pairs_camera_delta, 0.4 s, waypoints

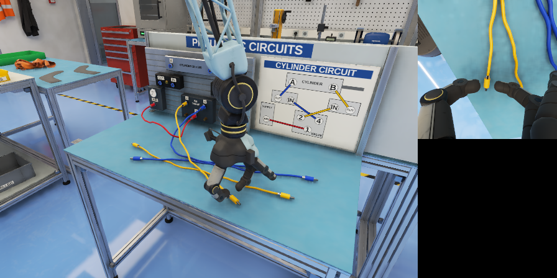R 63 142 663, 3 89 45, 79 -30 53, 26, tips 0 -26 158, 30 125 157, 0 24 160, -30 124 157. Base. Camera 1268, -1 -88 -48

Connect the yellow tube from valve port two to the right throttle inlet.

position x=+0 y=+22 z=+12 rotation rx=-0.1 ry=+0.1 rz=-0.2 thumb thumb_x=+0 thumb_y=-1 thumb_z=+0 index index_x=+0 index_y=+0 index_z=+0 middle middle_x=+0 middle_y=+0 middle_z=+0 ring ring_x=+0 ring_y=+0 ring_z=+0 | base forward=+1 left=+0 turn_left=+0.0
